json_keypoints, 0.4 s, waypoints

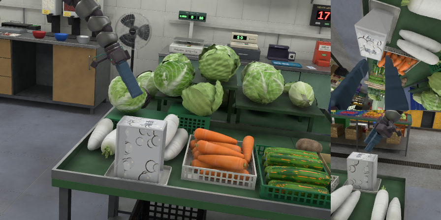R 788 -37 309, 53 -7 -85, -33 90 -28, 55. Camera 1094 -1552 734, -11 95 -30, 99 15 9
{"arm": {"points": [724.6, -29.0, 410.9, 800.4, -71.0, 319.8, 775.7, -3.3, 298.9]}}

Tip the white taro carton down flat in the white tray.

{"arm": {"points": [751.6, -50.2, 373.0, 845.7, -88.5, 299.0, 818.8, -24.8, 269.8]}}
